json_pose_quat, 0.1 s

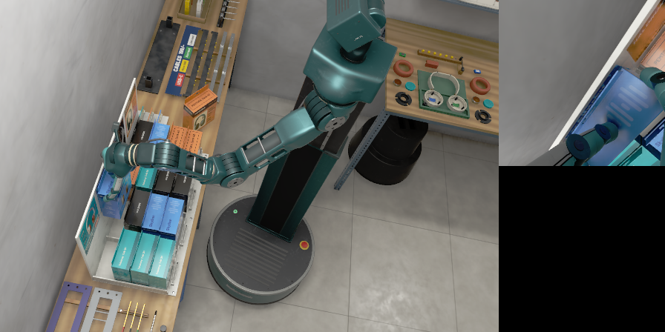R 461 -498 351, 14 -51 -85, -23 82 -53, 111, tips 0 35 135, 68 39 153, -68 39 152. Base. Camera 990 1 1594, -52 -9 -85, -41 90 15
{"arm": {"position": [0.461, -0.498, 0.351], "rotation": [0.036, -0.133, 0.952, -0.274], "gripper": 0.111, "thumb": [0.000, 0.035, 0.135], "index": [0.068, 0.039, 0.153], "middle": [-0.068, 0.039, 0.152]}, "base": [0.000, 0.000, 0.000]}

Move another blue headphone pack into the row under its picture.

{"arm": {"position": [0.462, -0.500, 0.319], "rotation": [0.037, -0.132, 0.952, -0.273], "gripper": 0.097, "index": [0.060, 0.035, 0.155], "middle": [-0.060, 0.035, 0.154]}}
